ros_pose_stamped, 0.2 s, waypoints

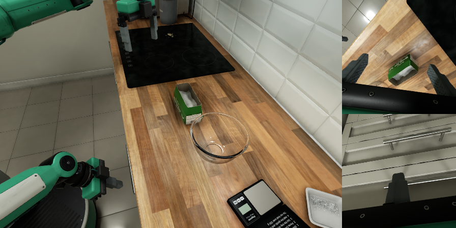R 511 243 49, 42 41 -81, -70 71 -1, 0. L 424 566 389, 11 -6 -99, 15 99 -4, 110. Camera 790 79 680, -32 61 -72, 88 48 1
right_pose: {position: {x: 0.5112, y: 0.2431, z: 0.0487}, orientation: {x: -0.362, y: 0.879, z: 0.114, w: 0.287}}
right_gripper: {position: 0.0000}
left_pose: {position: {x: 0.4238, y: 0.5657, z: 0.3886}, orientation: {x: 0.075, y: 0.995, z: -0.025, w: 0.055}}
left_gripper: {position: 0.1100}

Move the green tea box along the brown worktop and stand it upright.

right_pose: {position: {x: 0.4979, y: 0.2301, z: 0.0826}, orientation: {x: -0.363, y: 0.880, z: 0.114, w: 0.286}}
right_gripper: {position: 0.0004}
left_pose: {position: {x: 0.4657, y: 0.5706, z: 0.3700}, orientation: {x: 0.140, y: 0.983, z: -0.048, w: 0.106}}
left_gripper: {position: 0.1070}
